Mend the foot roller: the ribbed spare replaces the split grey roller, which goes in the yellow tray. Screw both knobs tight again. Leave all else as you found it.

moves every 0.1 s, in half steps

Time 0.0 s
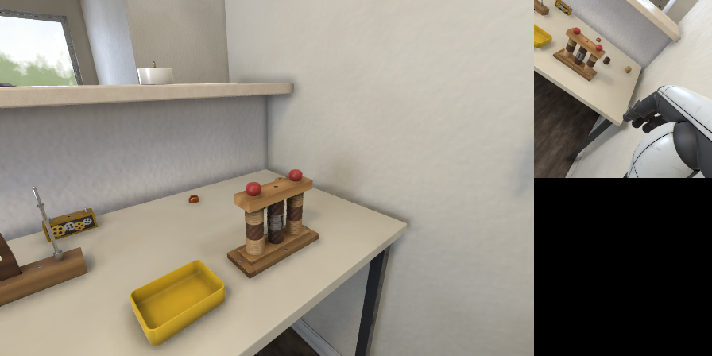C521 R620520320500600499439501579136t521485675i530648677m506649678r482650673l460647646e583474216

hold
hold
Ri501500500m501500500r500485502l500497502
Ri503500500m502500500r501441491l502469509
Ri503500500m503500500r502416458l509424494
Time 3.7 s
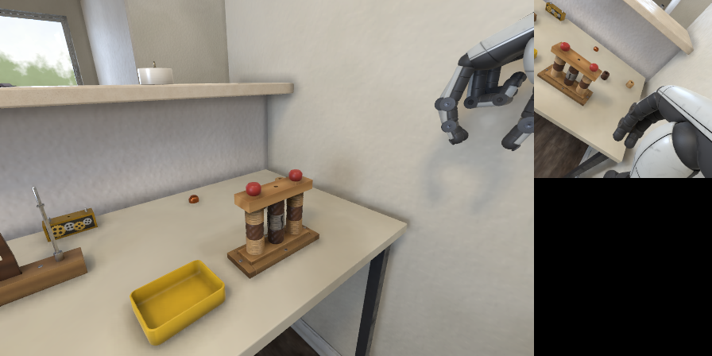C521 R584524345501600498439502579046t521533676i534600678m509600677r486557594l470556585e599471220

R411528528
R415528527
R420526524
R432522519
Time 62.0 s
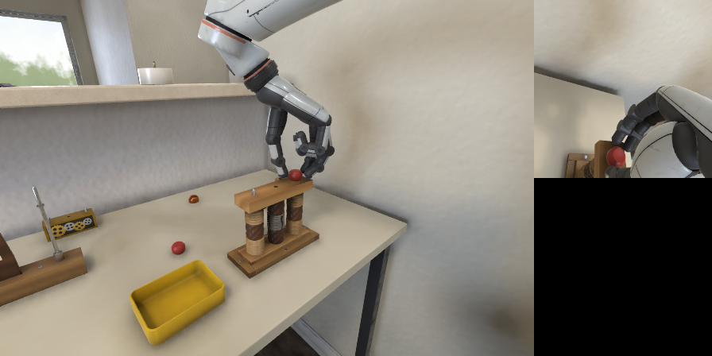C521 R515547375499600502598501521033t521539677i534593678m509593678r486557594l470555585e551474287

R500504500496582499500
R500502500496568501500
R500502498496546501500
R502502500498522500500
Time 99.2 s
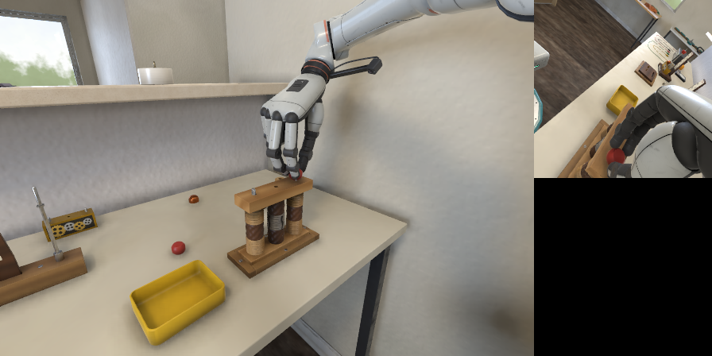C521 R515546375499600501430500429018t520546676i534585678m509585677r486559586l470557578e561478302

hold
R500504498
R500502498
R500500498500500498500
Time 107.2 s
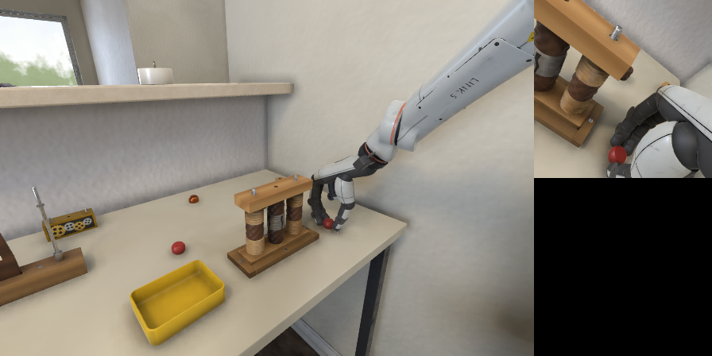C521 R540587387500600500437500578020t521545677i534587678m509586678r486561579l469559572e570470276

R500498498i500501500m500501500
R500486498t500498500i500501500m500501500
R500468498t500498500i500502500m500502500
R500442498t500495500i500505500m500506500r500499501l500499501
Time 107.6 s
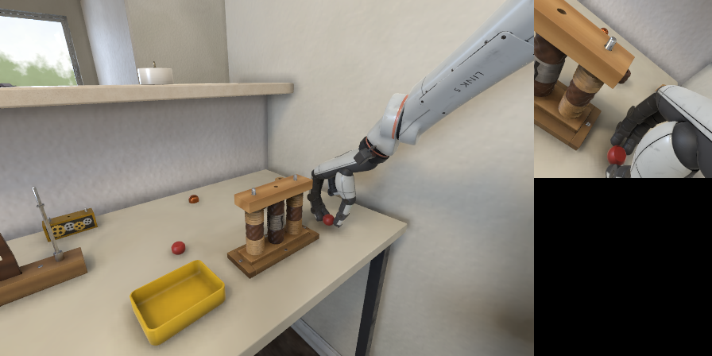C521 R540582387500600500437500578026t521542677i534590678m509588678r486561579l469559572e570470274

R500424498t500490500i500510500m500511500r500498506l501498505
R500406498t500487500i499514500m500515500r500498505l501498504
R500394498t500487500i499514500m500515500r500498509l501498508
R491388493r500500506l500499505
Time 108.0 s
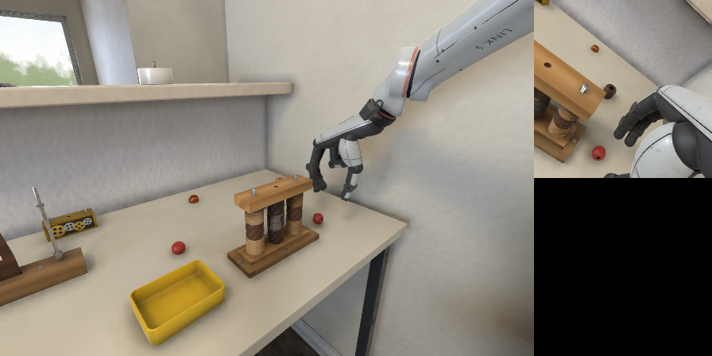C521 R539561387500600501437500578057t521527677i533605678m509606678r486558588l469556579e571469265

R478394485r500500505l500500504
R458408471r500500503l501500502
R440424457r500499504l501500502
R423450447r500499502l501500502
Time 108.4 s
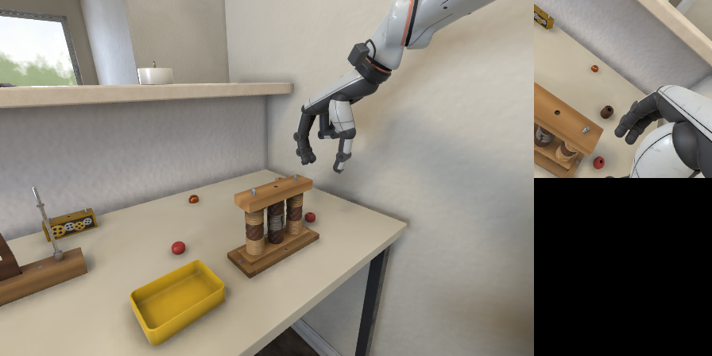C521 R529543379501600501437500578062t521525677i533608678m509608678r486558593l469556583e572469257

R414472443r500499502l501500502
R412486441
R416490444l500499501
R434494454
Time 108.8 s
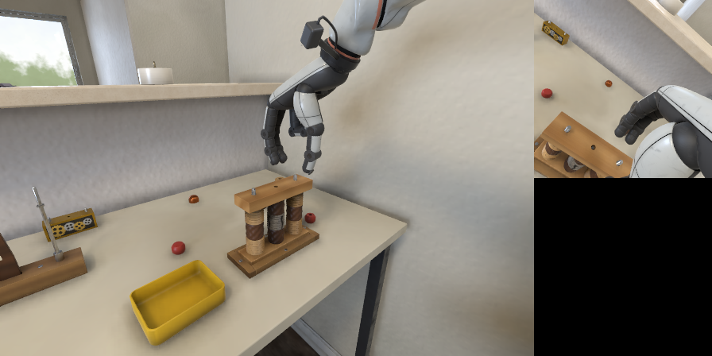C521 R512540368501600501437500578062t521525677i533608678m509608678r486557594l470556584e576470250

R451498466
R476500483
R493500495
hold
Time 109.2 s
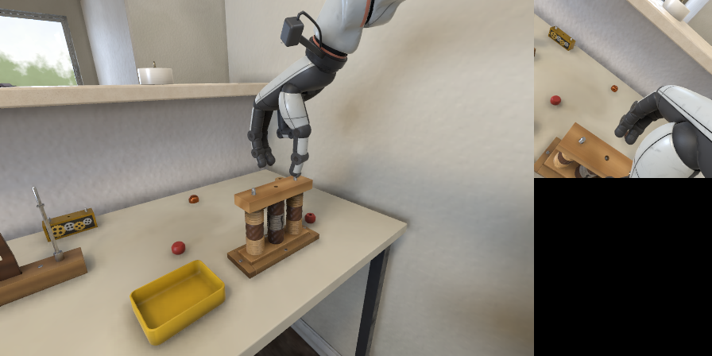C521 R505540364501600501437500578062t521525677i533608678m509608678r486557594l469555585e578470250

hold
hold
hold
R500500502
hold
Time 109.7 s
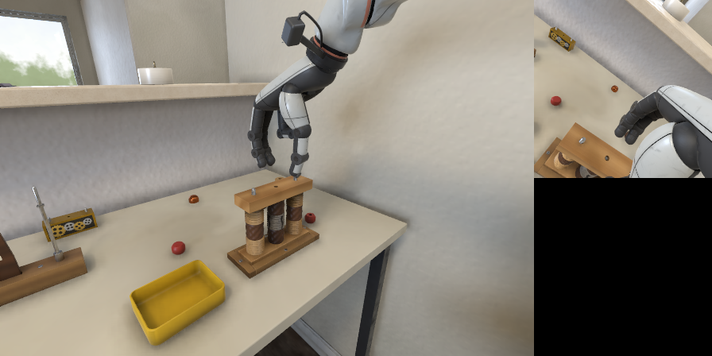C521 R505540364501600500437500578062t521525677i533608678m509608678r486557594l469555585e578470250

hold
hold
R497514506
R492532513
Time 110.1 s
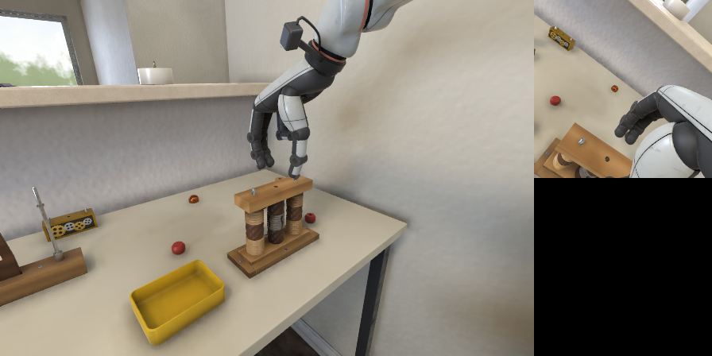C521 R505541365501600500437500578062t521525677i533608678m509608678r486557594l469555585e578470251

R493546511
R497550504500500502500
R500544500
R502532500
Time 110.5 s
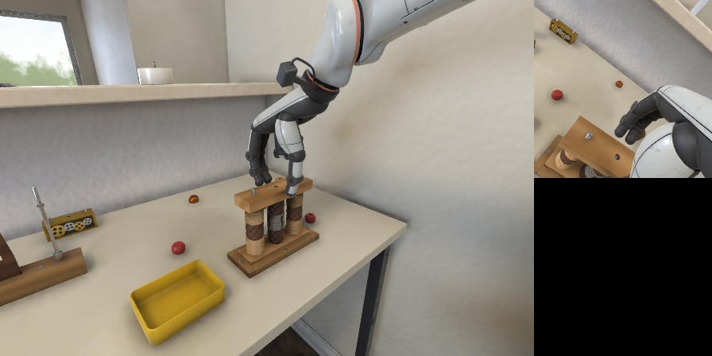C521 R504552366500600500437500578062t521525677i533608678m509608678r486557594l469555585e576470253

R502516500
hold
R500500498
hold
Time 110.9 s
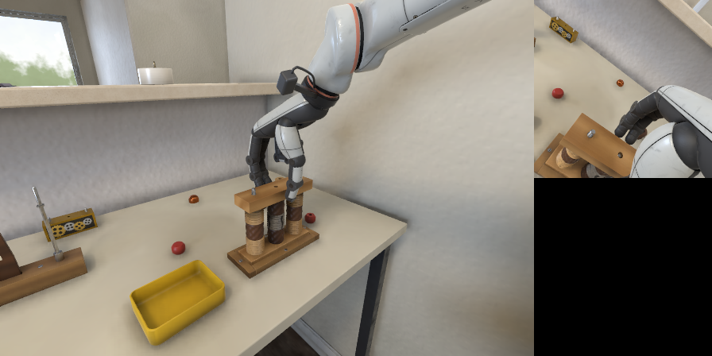C521 R504553366500600500437500578062t521525677i533608678m509608678r486557594l469555585e576470254

Rt500504500i500496500m500497500
Rt500506500i500494500m500495500
Ri500494500m500495500
Rt500505500i500494500m500495500
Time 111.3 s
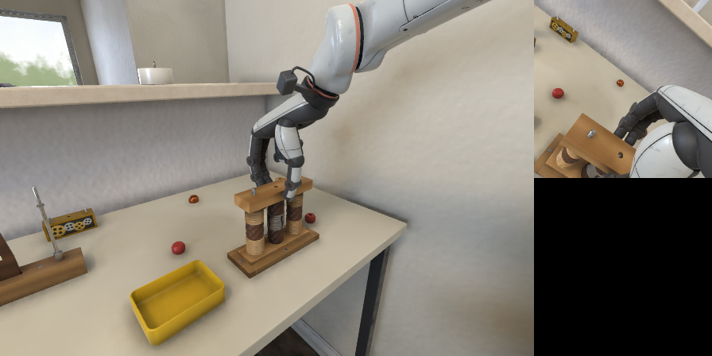C521 R504553366500600500437500578051t521530677i533602678m509603678r486557594l469555585e576470254

Rt500505500i500494500m500495500
Rt500505500i500499500m500495500
Rt500501500i500498500m500499500
Rt501508498i500494498m500497498r500501498l501501499
Rt501516496i499490497m500493497r500500496l501501496
Rt502521495i499488497m499491497r500500496
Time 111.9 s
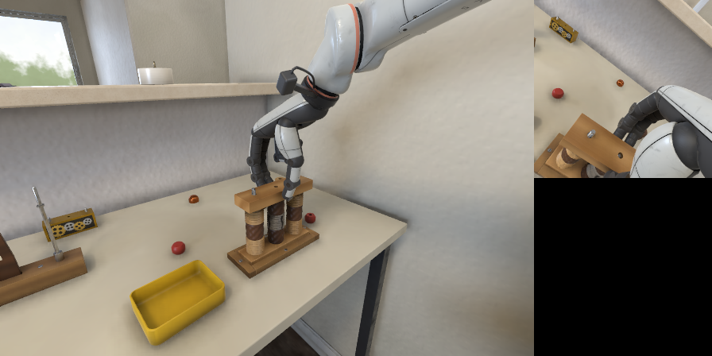C521 R504553366500600500437500578046t521533677i534600678m509600678r486557593l470556584e576470254

R502496500r500500496l501501496
R502480500m499491498r500500496l501501496
R502464500r500500496
R502450500r500501496l500501497
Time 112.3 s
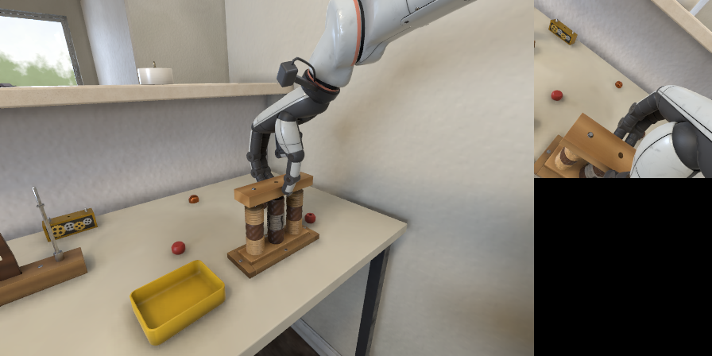C521 R504551366500600500437500578045t521534676i534599678m509600678r486557587l470557578e576470253

R496446502m500491497r499501496l500501497
R476456519
R453480540r499501496l500501497
R438518554
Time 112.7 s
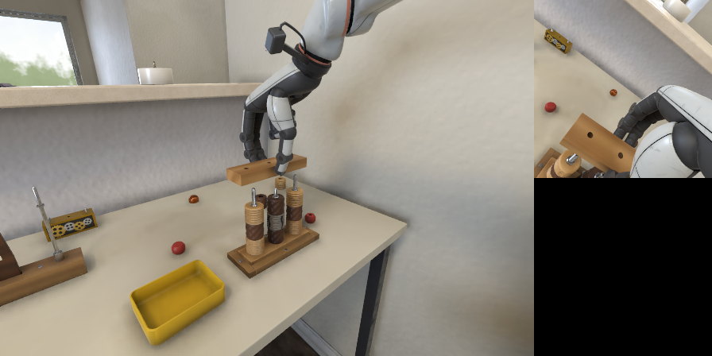C521 R500541369500600500437500578045t521533676i534599678m509599678r486558583l470558575e574469258

R435548557
R436566553r500502498l500501499
R440574550
R451580543
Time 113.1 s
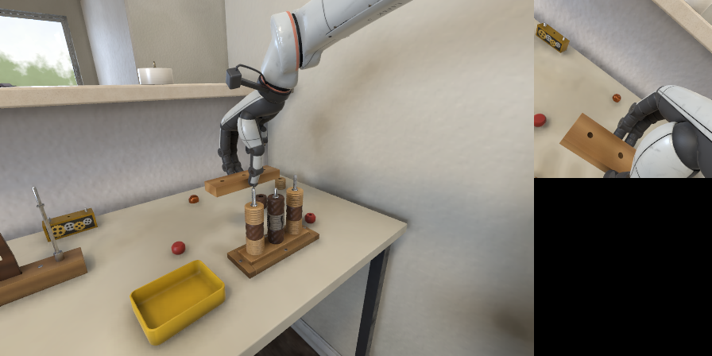C521 R486552381501600499437501578045t521533677i534599678m509599678r486559580l469560573e564470275

R458590536
R471596526
R480598517
R491586507
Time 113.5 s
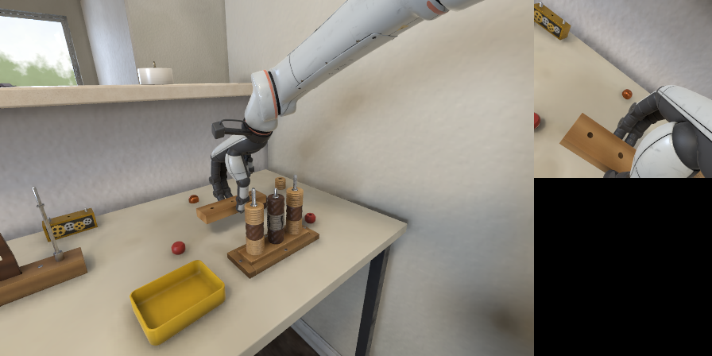C521 R477575389501600499437501577045t521533677i534599678m509599678r486560579l469560572e556473286

R498568500
R502548498
R502528498
R502512500
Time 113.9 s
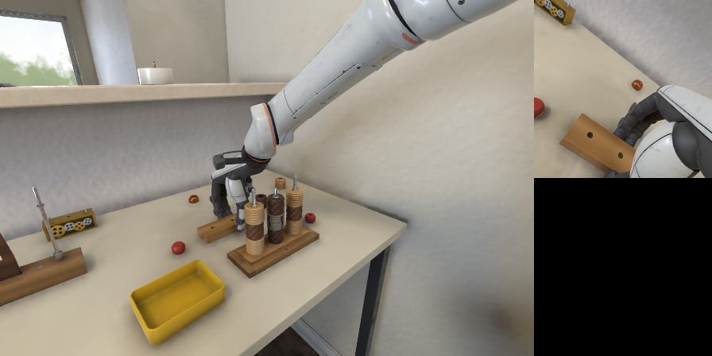C521 R477586389500600500437500578044t521533677i534599678m509599677r486560579l469560572e553475290

hold
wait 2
Rt501510498i499494499m500496499
R502502498t500499500i500499500m500499500
Ri500501500m500501500
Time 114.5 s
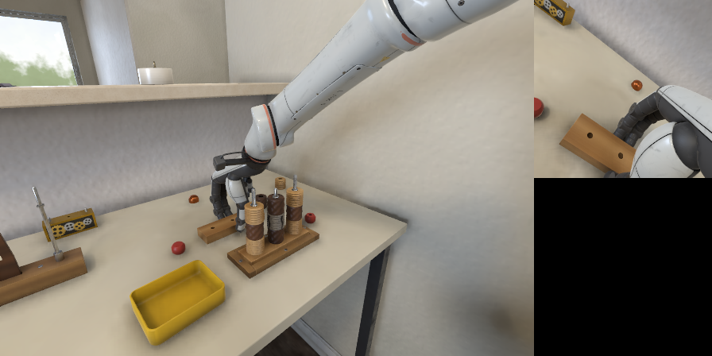C521 R477586389500600500437500578047t521531677i534599678m509599678r486560579l469560572e553475290

R504500498t500499500i500502500m500502500
R504488498t500499500i500503500m500503500
R502470498t500498500i500503500m500503500
R502450498500498500500t500495500i500506500m500505500r500500504l501497503
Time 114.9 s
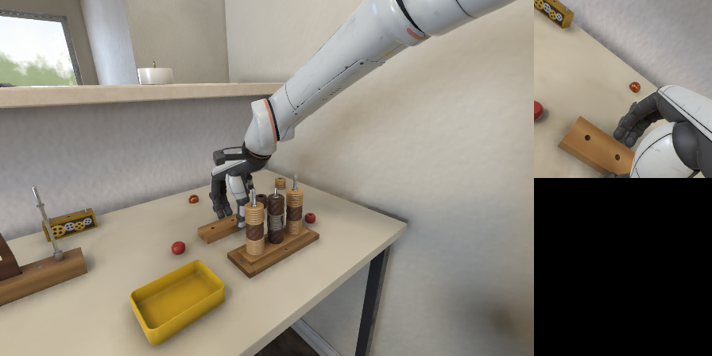C521 R477583389500600500437500577052t521530677i534603678m509603678r486560580l469560573e554474289

R504436498500494500500r500498505l500498504
R507420493500486500500i500503500r500497511l501497508
R513408488500482500500r500498508l501499504
R526406481498478500500r500499506
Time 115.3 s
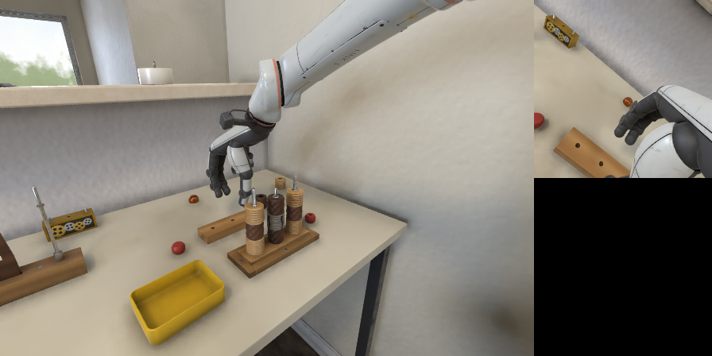C521 R478567388500600501430499572059t521526677i534607678m509607678r486557590l469556580e558472284

R537410473498476500500r500500503l500500502
R546418464498474500500r500500503
R555428455498474498500l500500502
R564440449498474498500l501500502
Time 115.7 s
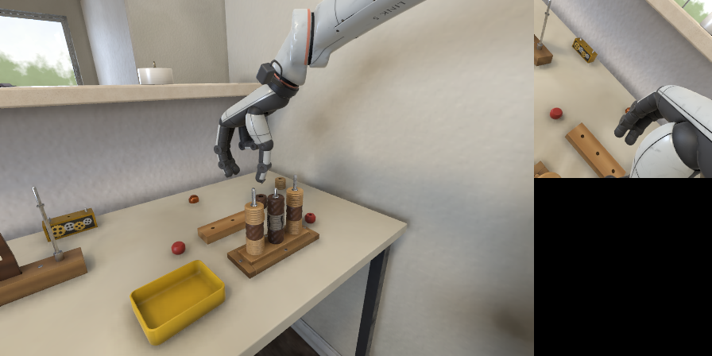C521 R489548379500600501417499555060t521526677i534607678m509607678r486557593l469556582e565470275

R568450445498474500500l501500502
R568460445498478500500
R566468447498482498500l500499502
R551488459496486497500
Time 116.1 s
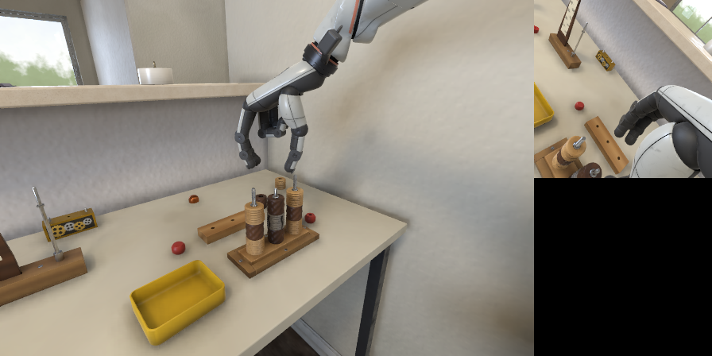C521 R503540368499600502409498542060t521526677i534607678m509607678r486557594l470556584e571469262

R535506473496490497500
R519510488
hold
hold
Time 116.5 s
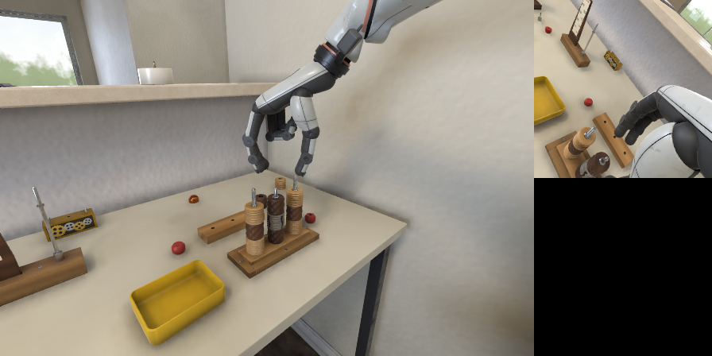C521 R506541365500600500408500539060t521526677i534607678m509607678r486557594l469555585e572469260

hold
R494522501t500505500i500495500m500495500
R488544504
R491562505t500505500i500495500
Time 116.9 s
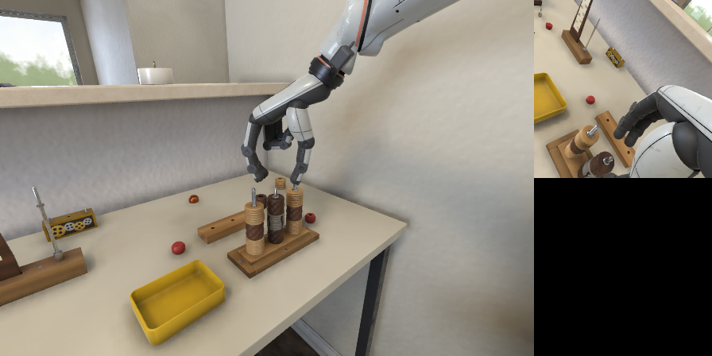C521 R505546366500600500408501539052t521529677i534603678m509603678r486557594l469555585e572469261

R496566502t500501500i500499500m499500500
R500558500t500505499i499497499m500498499r500500499l501500499
R502544498t500501500i500498500m500498500r500500501l501500500
R502524498t500504500i500498500r500500499
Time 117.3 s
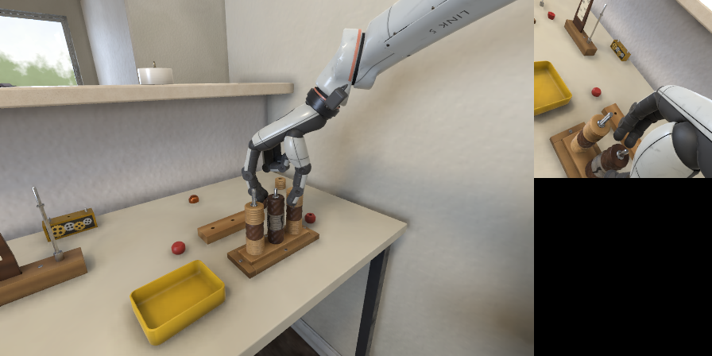C521 R504560366500600500408501539046t521533676i534600678m509600677r486557594l470555584e571469264

R502508500t501510498i500495499m500496499r500501497l500501497
Rt500499500i500501500m500500501r500501500l500501500
Rt500497501m500501501r500500501l500500501
Rt499494501i500503501m500502501
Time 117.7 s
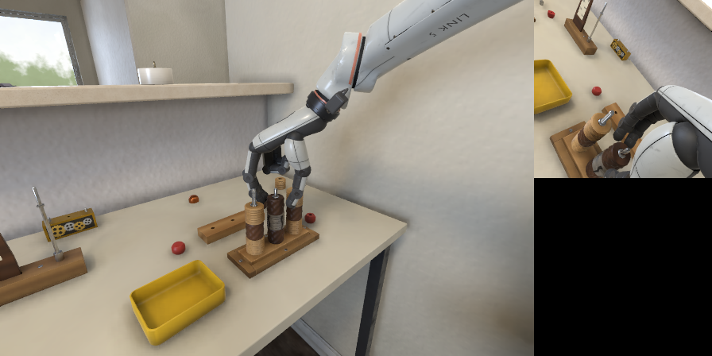C521 R504560366500600500408500539045t521533677i534600678m509600678r486557594l470556585e571469264

Rt500501500i500498500m500497500
Rt500505500i500495500m500495500
Ri500495500m500495500
Rt500504500i500496500m500495500
Rt500504500i500495500m500495500
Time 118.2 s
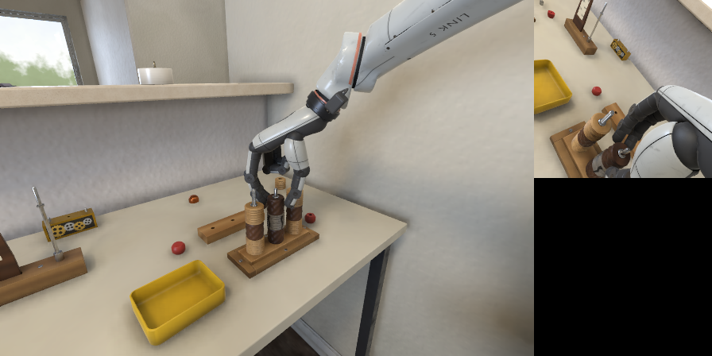C521 R504560366500600500408500539035t522538677i534595678m509594678r486557594l470556585e571469264

Rt500504500i500495500m500495500
Rt500499500i500495500m500500499
Rt500506498i499498499m500496498r500500499l500500499
Rt501515496i499495498m500493497r500500496l501500496
